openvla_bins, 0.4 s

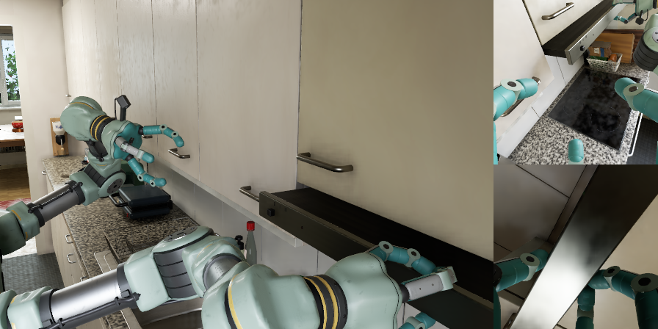R 214 142 522, 88 1 47, 10 -98 -17, 36, tips 0 -39 146, 8 18 140, -8 18 140. L -176 -9 939, 84 42 -35, -35 -9 -93, 89, tips 0 53 147, 45 -26 147, -45 -26 147. Camera 1747, 0 -98 -22

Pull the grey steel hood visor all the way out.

102 131 114 128 128 128 39 128 127 129 129 129 129 127 129 129 176 144 79 102 116 154 160 128 128 128 128 128 128 128 128 128
